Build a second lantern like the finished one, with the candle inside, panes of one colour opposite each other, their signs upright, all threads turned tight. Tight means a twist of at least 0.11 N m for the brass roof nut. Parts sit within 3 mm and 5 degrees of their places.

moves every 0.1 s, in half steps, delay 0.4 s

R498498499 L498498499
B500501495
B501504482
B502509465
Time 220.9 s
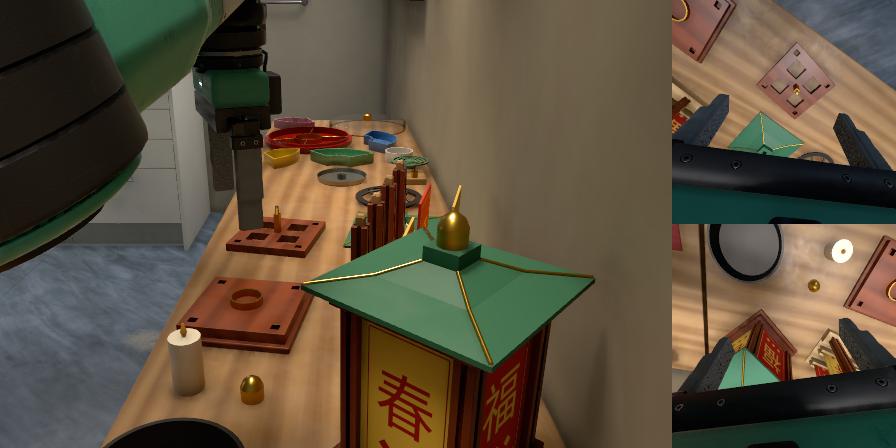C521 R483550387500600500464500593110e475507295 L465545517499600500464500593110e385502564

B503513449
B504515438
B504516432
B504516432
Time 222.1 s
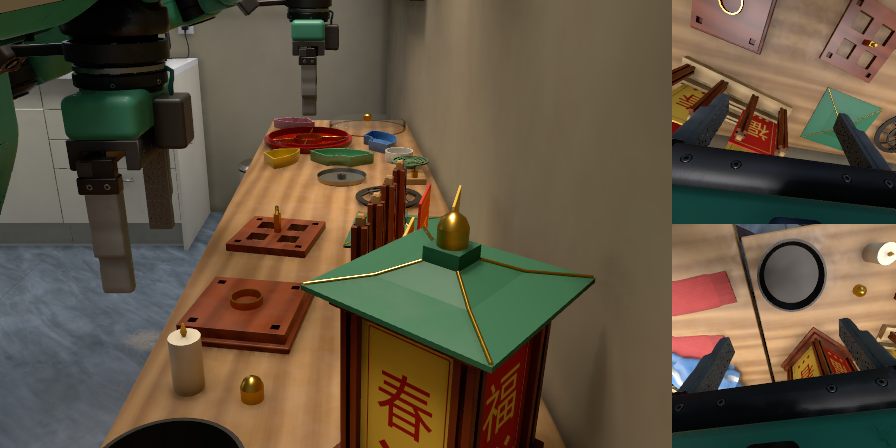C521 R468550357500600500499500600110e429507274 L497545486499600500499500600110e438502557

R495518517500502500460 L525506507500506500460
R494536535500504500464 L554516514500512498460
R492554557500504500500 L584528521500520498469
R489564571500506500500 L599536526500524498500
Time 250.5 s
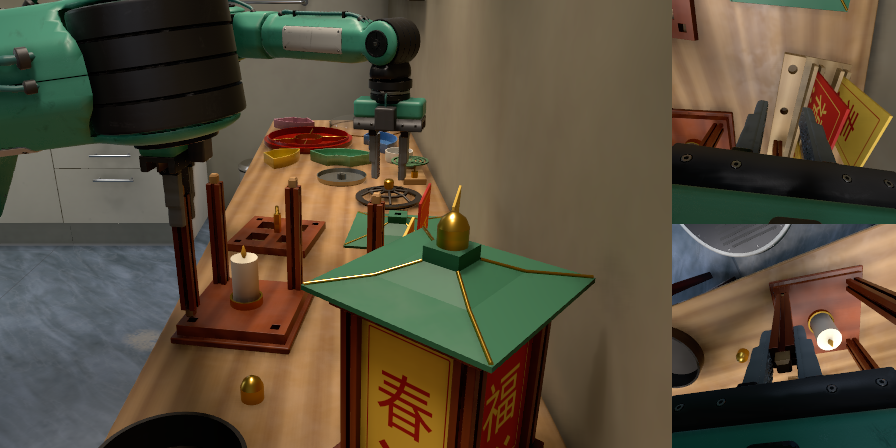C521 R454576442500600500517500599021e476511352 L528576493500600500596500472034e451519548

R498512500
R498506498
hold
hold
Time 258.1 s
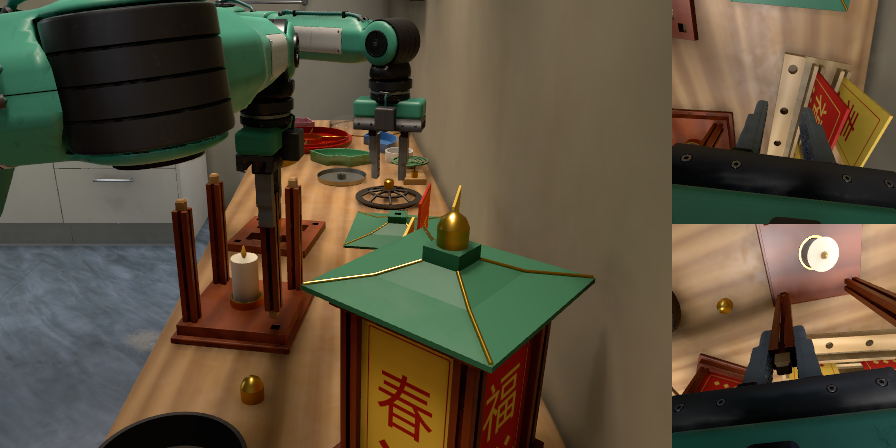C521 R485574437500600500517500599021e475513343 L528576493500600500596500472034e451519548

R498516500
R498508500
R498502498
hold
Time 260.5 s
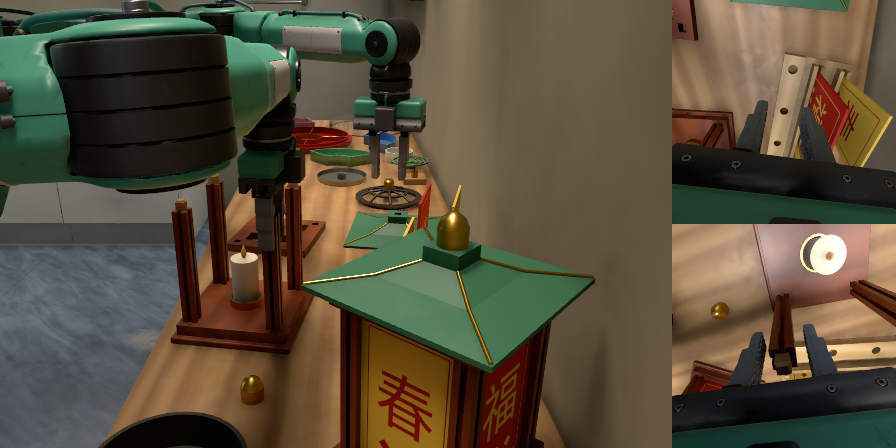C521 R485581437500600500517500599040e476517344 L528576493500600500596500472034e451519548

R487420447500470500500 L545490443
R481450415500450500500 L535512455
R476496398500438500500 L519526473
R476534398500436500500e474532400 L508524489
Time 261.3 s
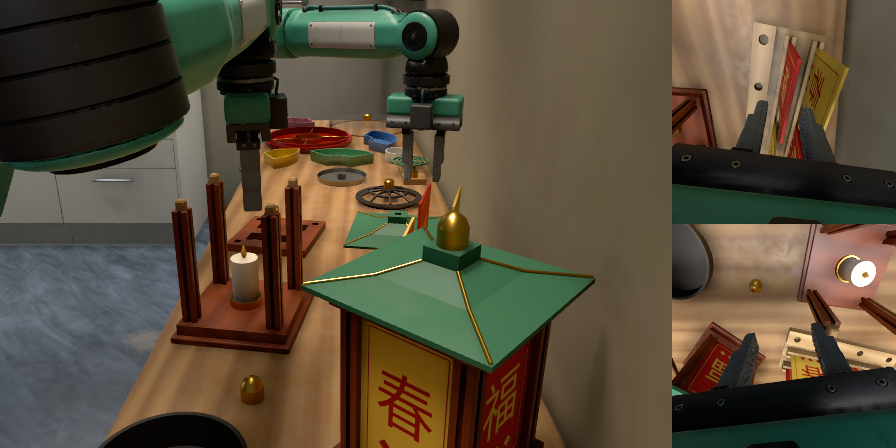C521 R481562419500600501479500598056e471508328 L540573479500600500596500472034e462518532

R480568419498450500500
R484566434500460500500
R491554462500474500500
R495540483
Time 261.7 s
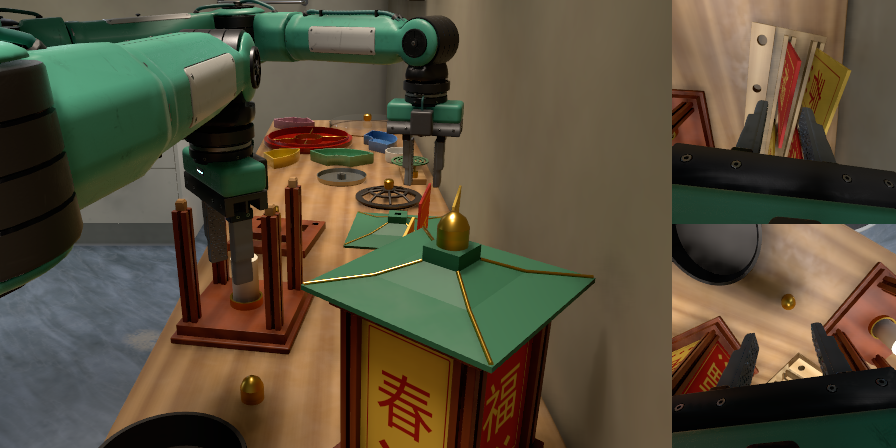C521 R477576399500600501440499580056e464517308 L540575479500600500596500472034e462519532

R498522498
hold
hold
hold
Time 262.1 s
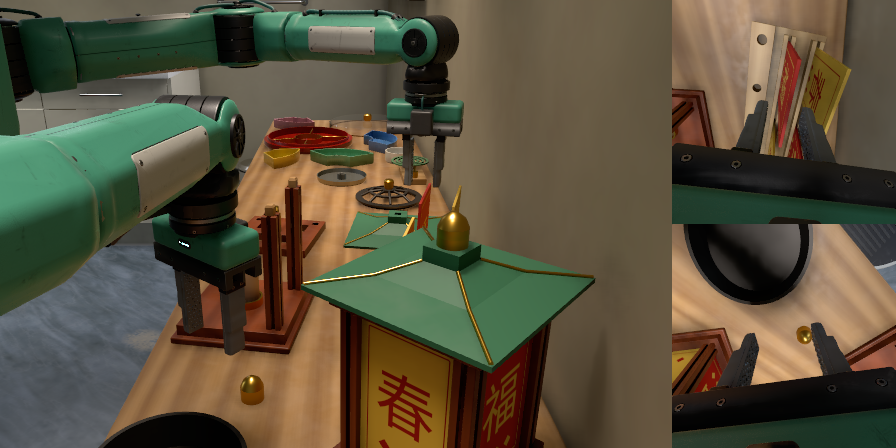C521 R474590387500600501422499562056e456526296 L540575479500600500596500472034e462519532

hold
hold
R499498504 L498498502
hold
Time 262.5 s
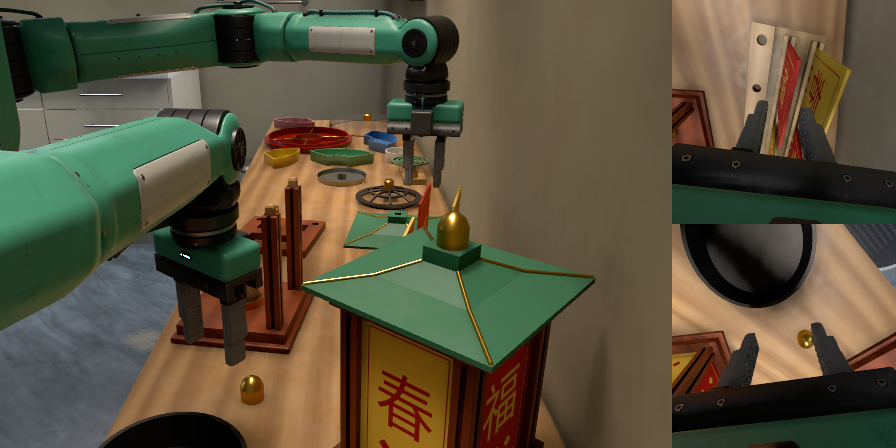C521 R474591387500600500422500563056e456527296 L540575479500600500596500472034e462519532

hold
hold
L497516495
L498536491e506516491
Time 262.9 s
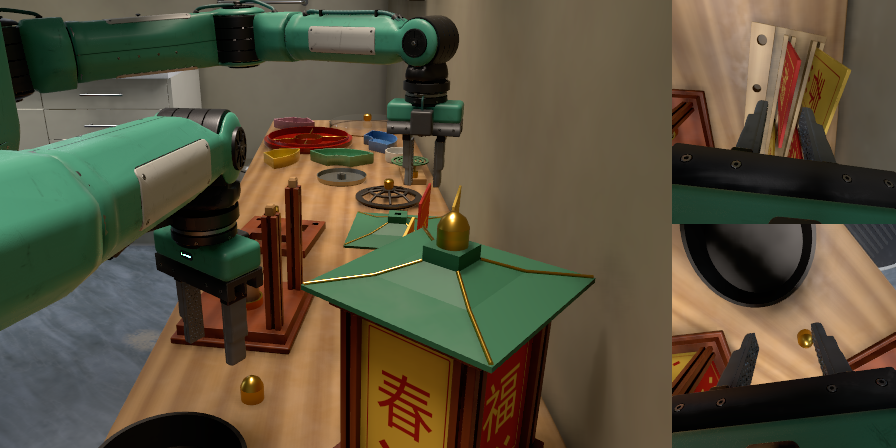C521 R474591387500600500422500563056e456527296 L540575479500600500596500472034e462519532

L499550494e506522491
L498550498e508520489
L498538500
L498522500500500500466
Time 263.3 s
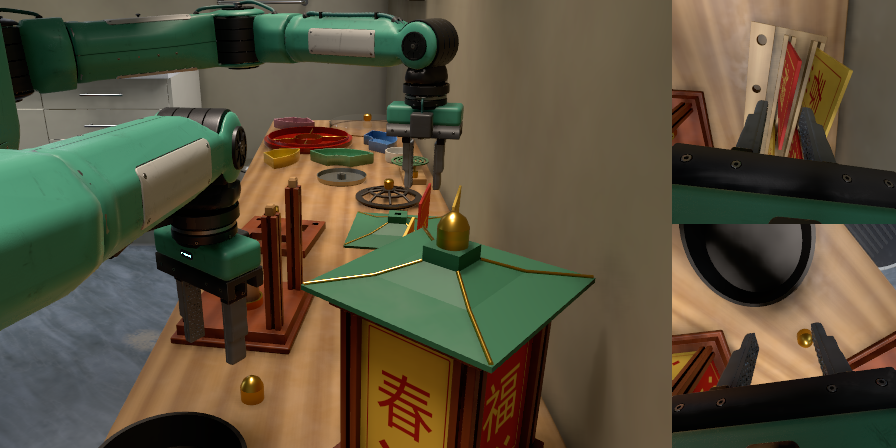C521 R474591387500600500422500563056e456527296 L540578478500600500596500472034e463521532

L498508500
L498504500
hold
hold
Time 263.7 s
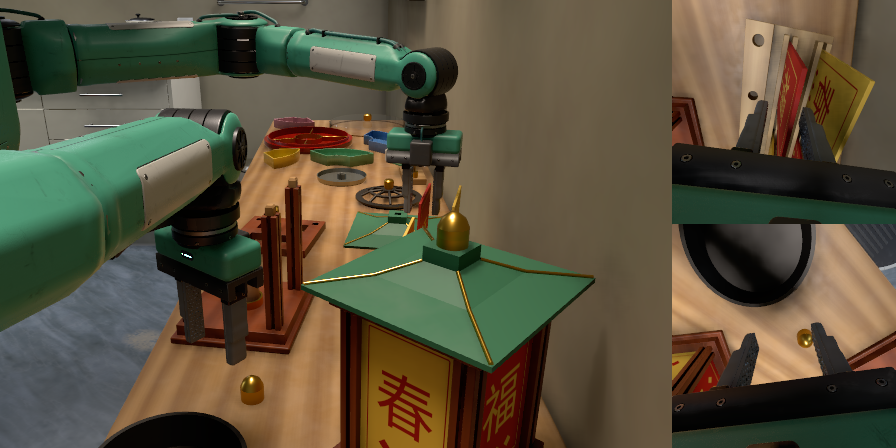C521 R474591388500600500422500563056e456527296 L540587478500600500596500472021e463524531

L498470500
L494436499
L477408494
L455402490e487452518
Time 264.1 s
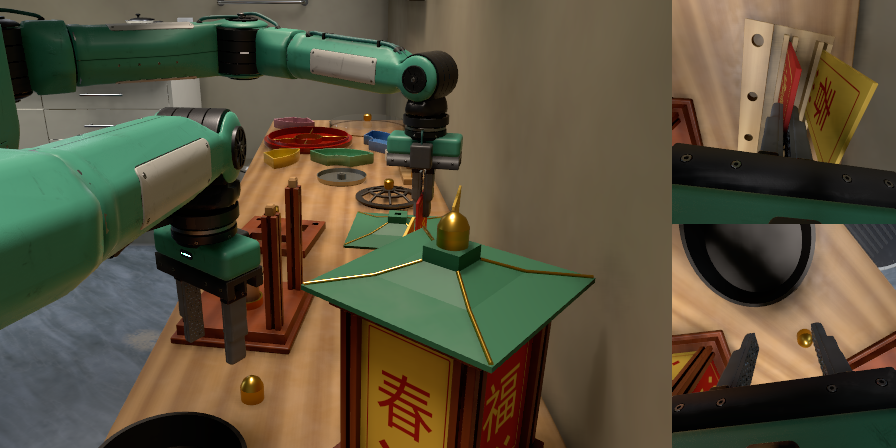C521 R474591387500600500422500563056e456527296 L540587478500600500596500472003e463524531

Re502496502 L436404484500498500500
L422410480500496500500
L415416476500496502500
L413420478500496502500
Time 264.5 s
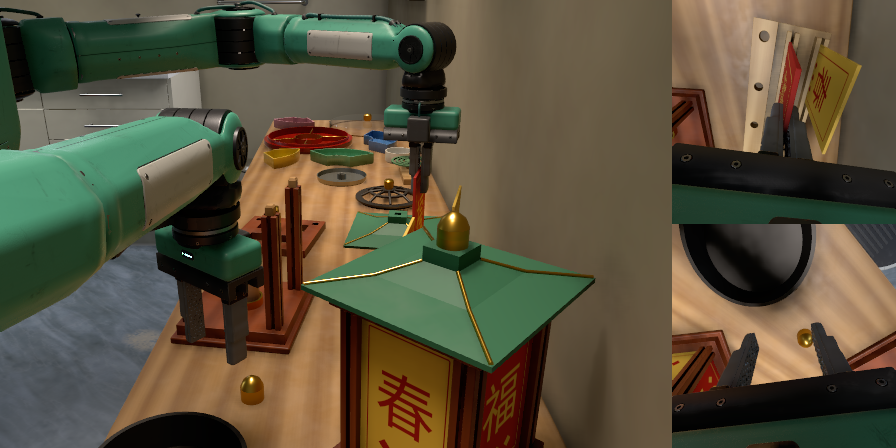C521 R474591387500600500422499563056e456527296 L538574477500600500596500472003e462520533

L415418476
L415418476500496502500
L413416476
L413416476500496502500e480460509
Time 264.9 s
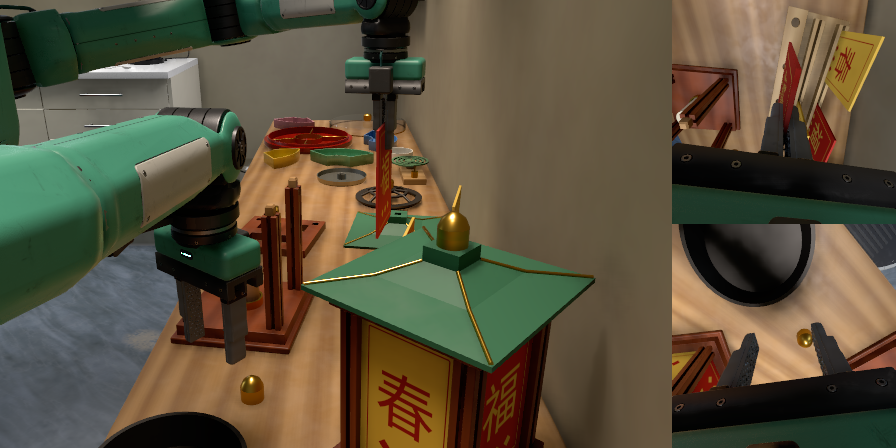C521 R474591388500600501422499563056e456526296 L520554473501600500597499475003e456508541

L413416476e481456505
L411422476500496500500e481454503
L403436474502496500500e473440503
L395454473504496501500e473442501
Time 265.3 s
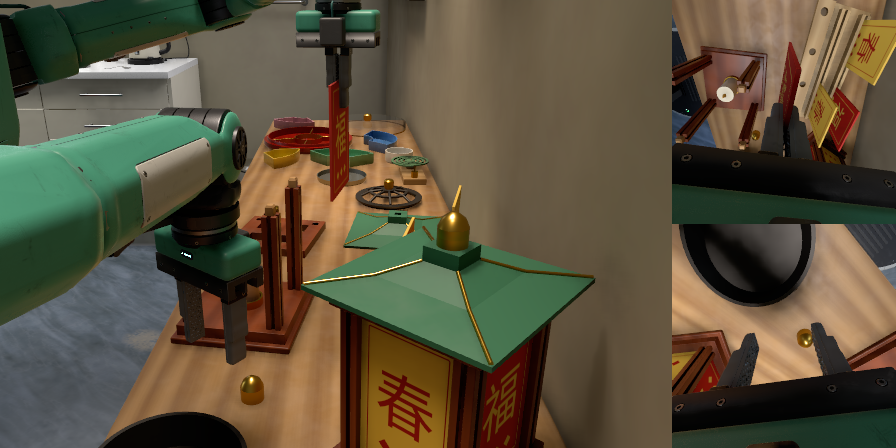C521 R474591388500600500422500563056e456526296 L503537468500600500597500477003e451501544

L393480472506496499500e482462499
L397504473508496499500e492478497
L411526478508496501500e496488497
L428536481506496501500
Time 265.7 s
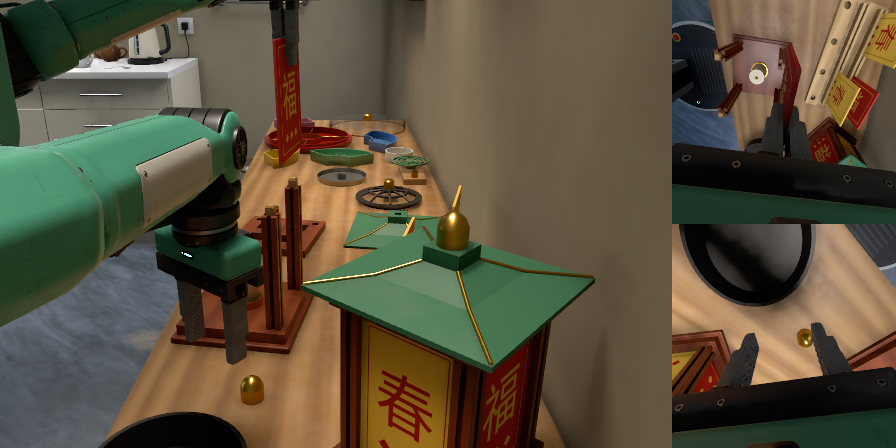C521 R474591387500600500422500563056e456526296 L484524463501600502598499480003e445490545

L455538488
L481530494
L496518499
hold
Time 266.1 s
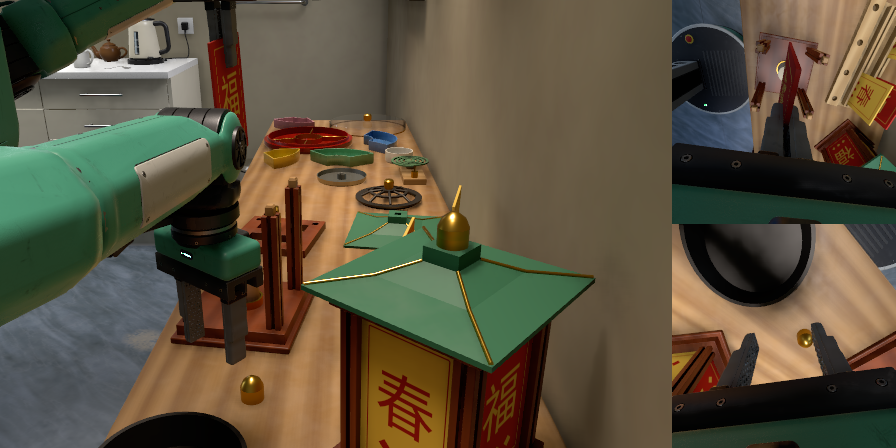C521 R474591387500600500422500563056e456526296 L466528459502600507599500483003e444486545

hold
hold
L479496492
L462498485
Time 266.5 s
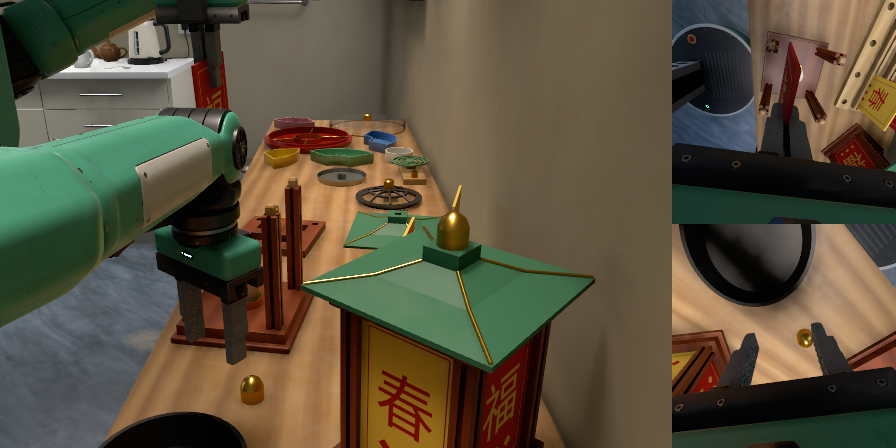C521 R474591388500600500422500563056e456526296 L464532458501600507599500483003e445488545

L459502482
L466506484
L479514490
L491520496
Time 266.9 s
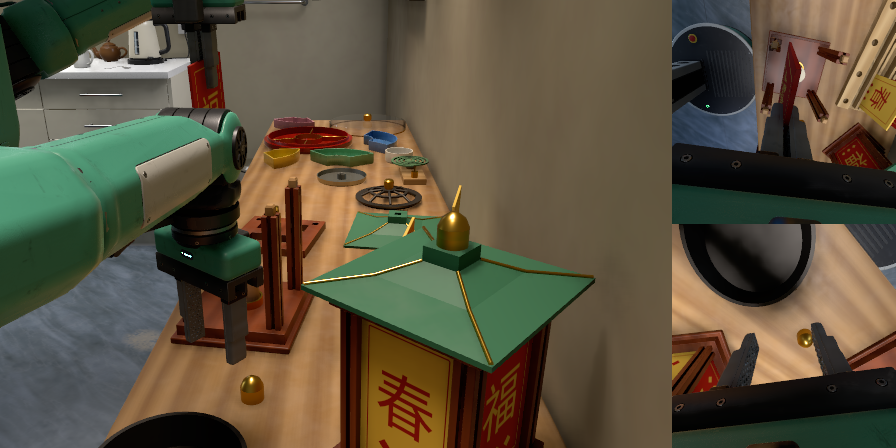C521 R474591388500600500422500563056e456526296 L460532457501600507599500483003e445487544

L498524502
L498522502
L498518500e502504500
L498514500
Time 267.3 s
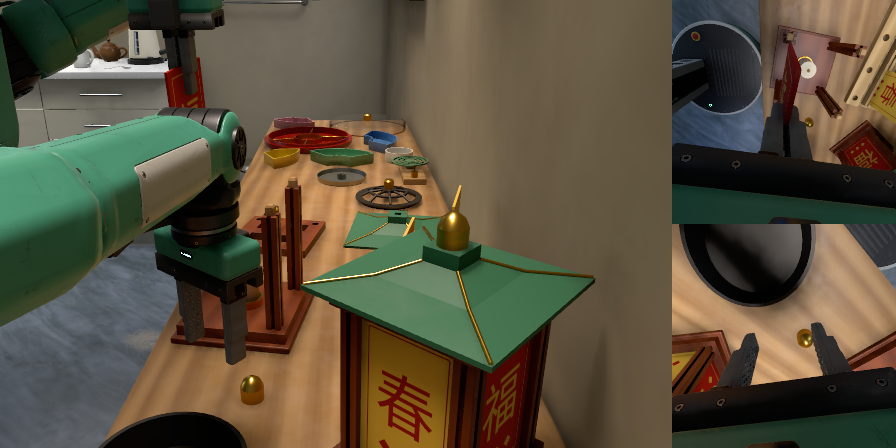C521 R474591387500600501422500563056e456526296 L456535454501600507599500483003e446487543

L498512500
L498510500
L498506500
hold
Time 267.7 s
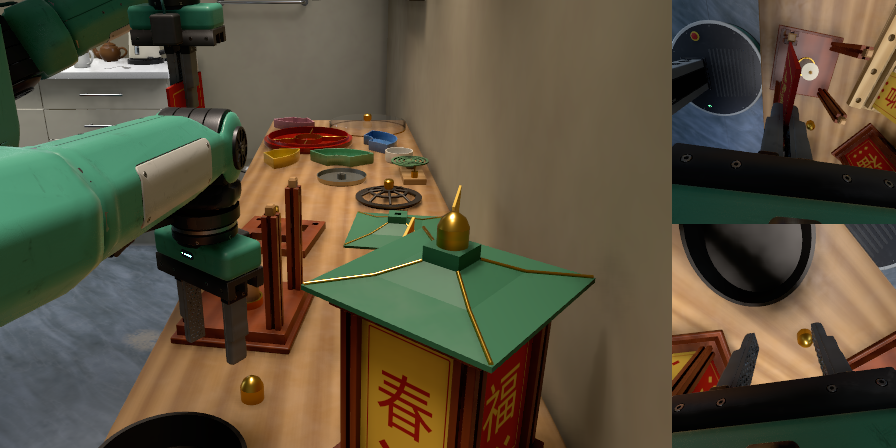C521 R474591387500600500422500563056e456526296 L456539455501600507599500483003e446488543

hold
hold
L499514506496500501500
L500532510491500502500
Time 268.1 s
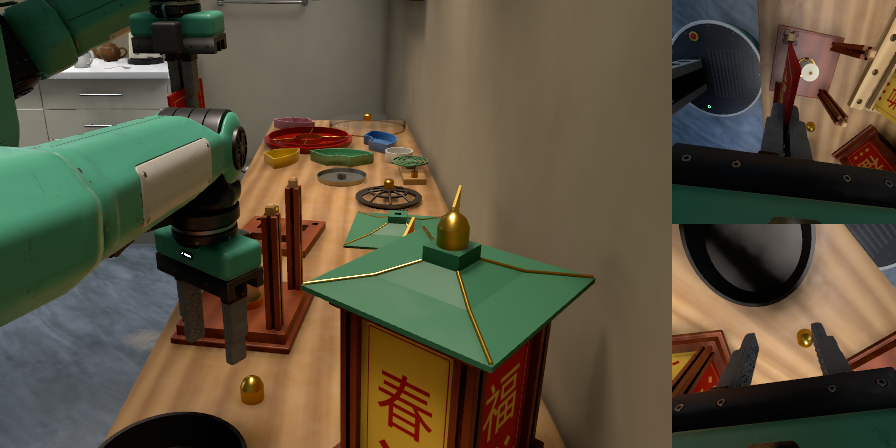C521 R474591387500600500422500563056e456526296 L456541455501600507599500483003e447489543

L501546514489500502500
L502552513490500500500
L499562508
L498572502e507536507
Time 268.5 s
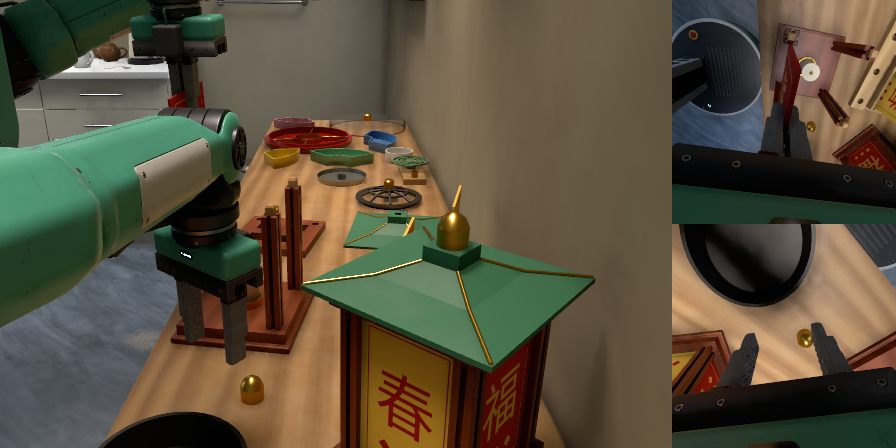C521 R474591387500600501422500563056e456526296 L456544455500600504599500483003e446492546

L496570499e510532502
L498562500e510530500
L498544502
L496528499
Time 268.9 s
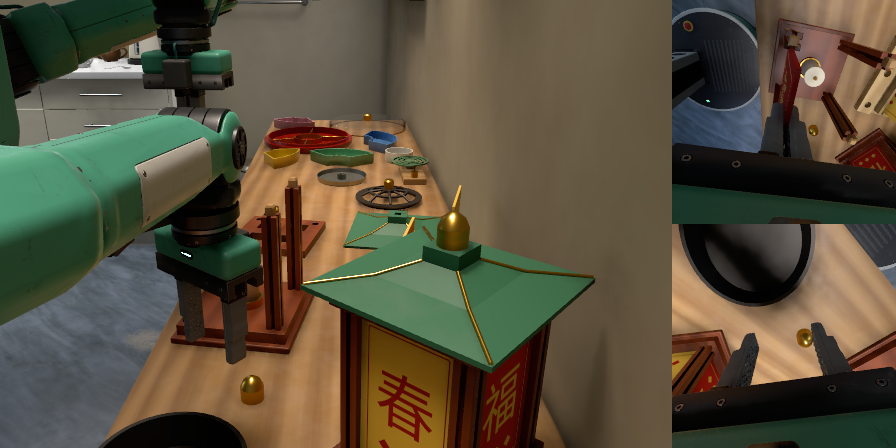C521 R474591388500600500422500563056e456526296 L456557457500600500599500483003e446501550

L496512499
hold
hold
L498512500500500500509
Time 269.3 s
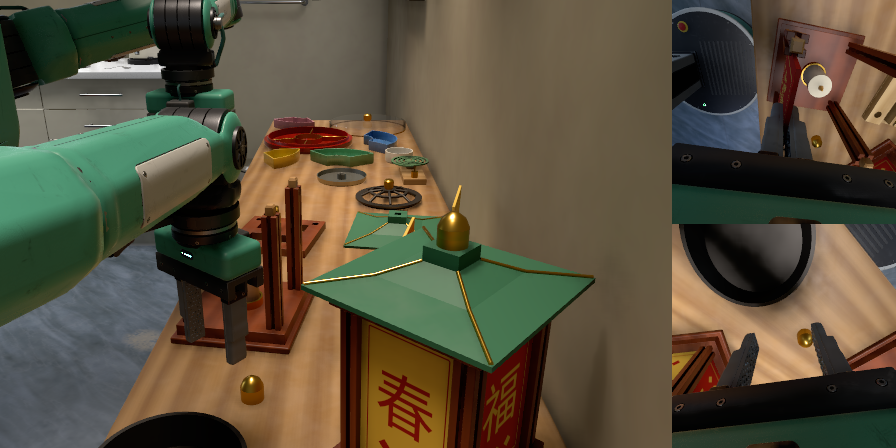C521 R474591388500600500422500563056e456526296 L456567457500600500599500483003e447505550

L498528498
L498540498
L498542498
L498540500
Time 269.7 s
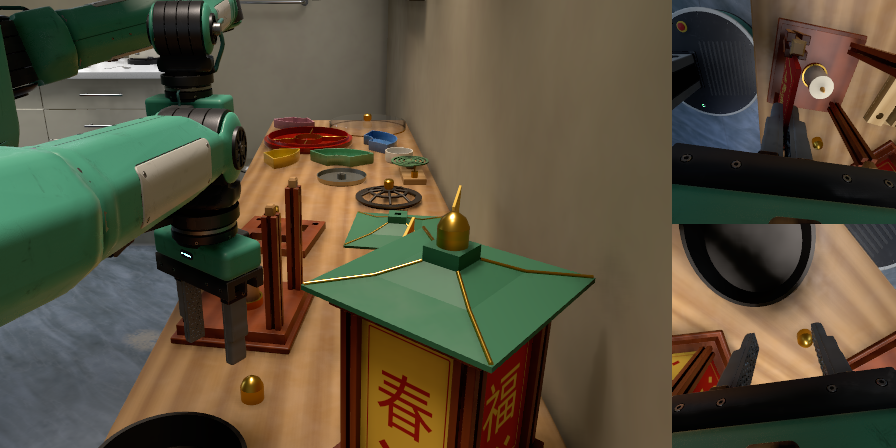C521 R474591387500600500422500563056e456526296 L456569457500600500599500483003e448506550

L498534500
L498526500
L498518500
hold
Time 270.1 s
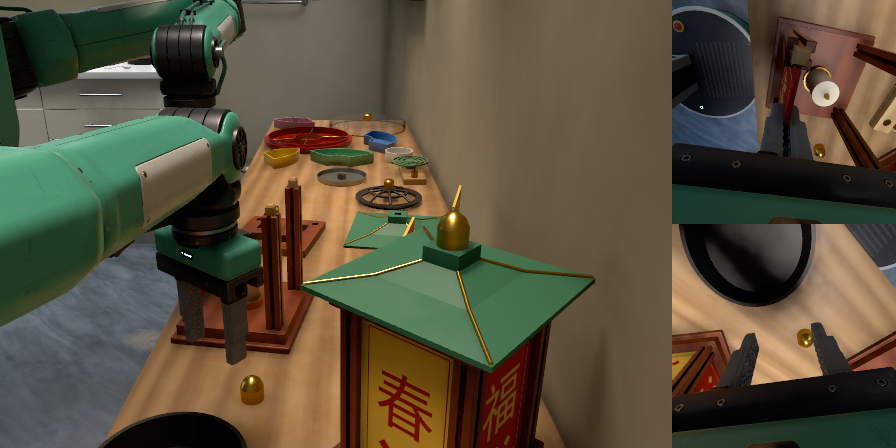C521 R474591387500600500422500563056e456526296 L456578457500600500599500483004e449511549

L498506502500500500509
hold
hold
L498500500
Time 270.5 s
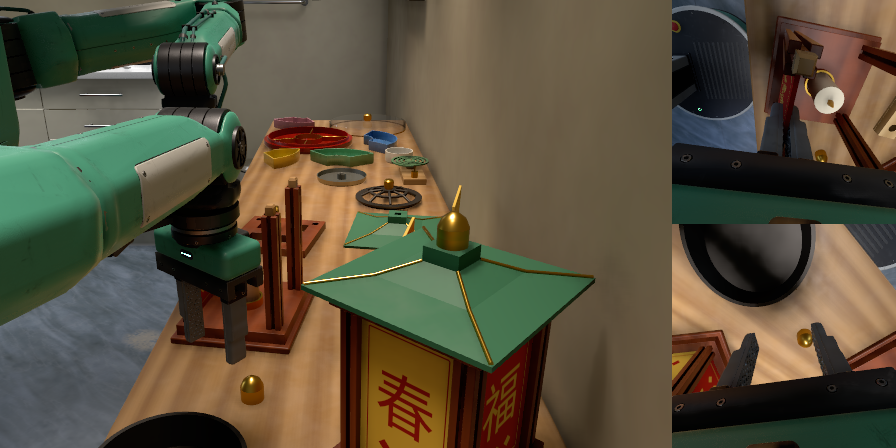C521 R474591387500600500422500563056e456526296 L456581457500600500599500483004e450513549

hold
hold
L498500500500500500520
hold
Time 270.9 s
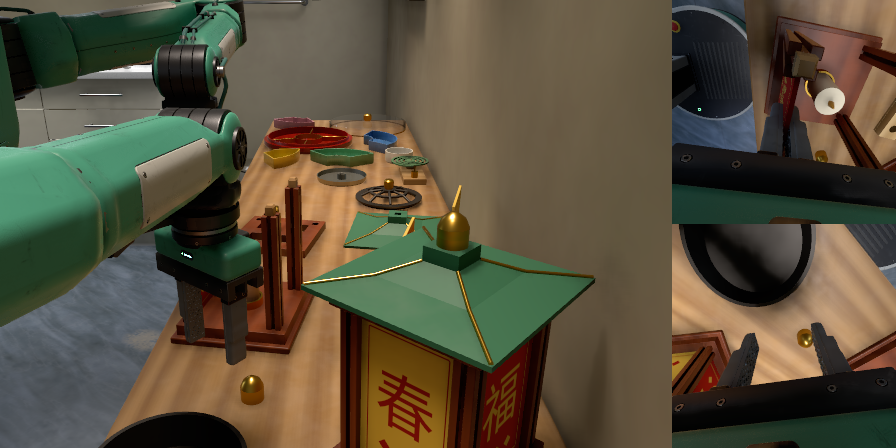C521 R474591387500600500422500563056e456526296 L456582457500600500599500483004e450514549

hold
hold
L498482500
L498456500e493470503
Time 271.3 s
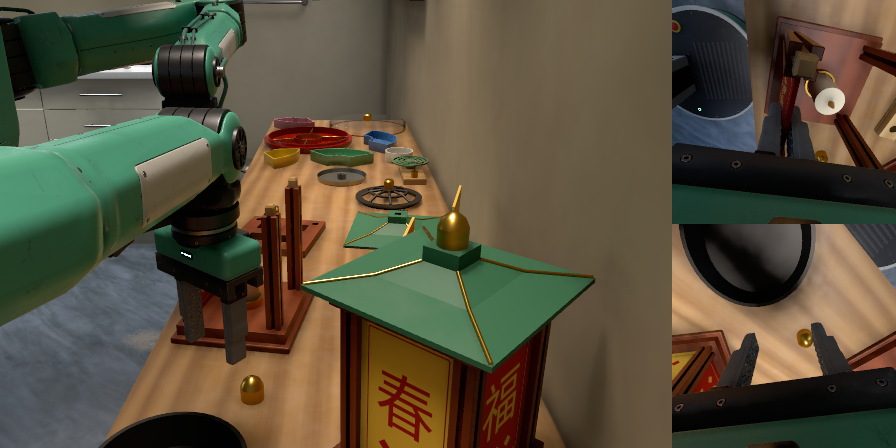C521 R474591387500600500422500563056e456526296 L456582457500600500599500483024e450514549

L504430501
L515414505500502500500
L541424511500502500510
L572452517500504500500
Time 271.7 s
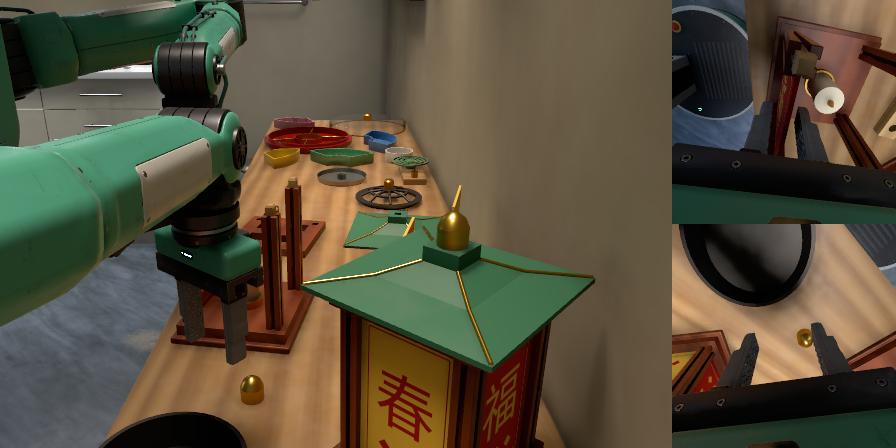C521 R474591388500600500422500563056e456526296 L456578457500600500599500483024e449511549

L595480515e505498495
L604496507500504500500e518500481
L606502489500504498500
L603506472500504498500
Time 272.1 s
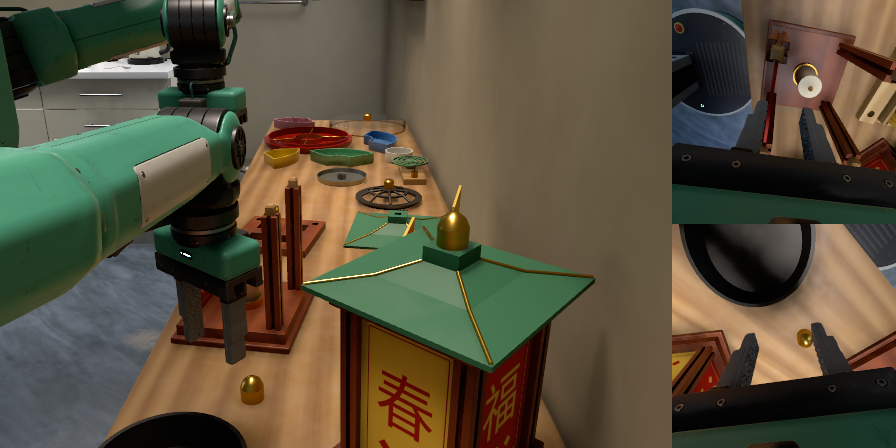C521 R474591387500600500422500563056e456526296 L465564459500600499598500481034e446505550

L601508459500504498500
L600510455500506498500
L600510453e550506426
L600510453500504498500e547504423
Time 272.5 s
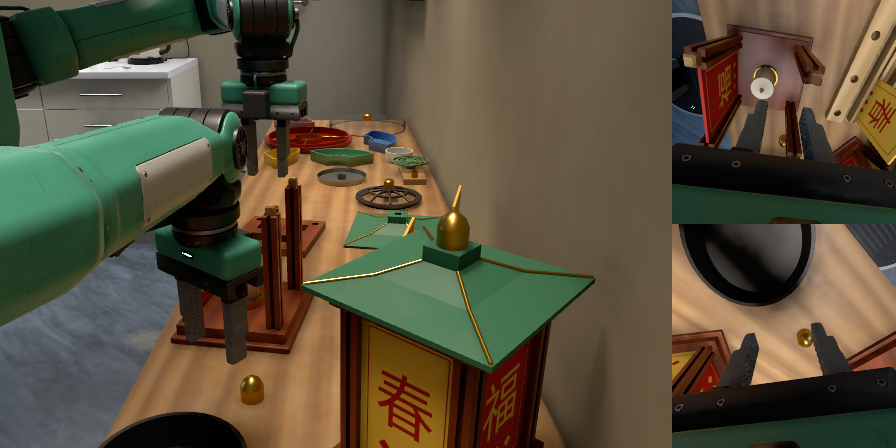C521 R474591388500600500422500563056e456526296 L487564457499600499598500479034e452506544

L598508453500504498500
L596510454500504498500
L587514459500504498500
L569524466500504498500
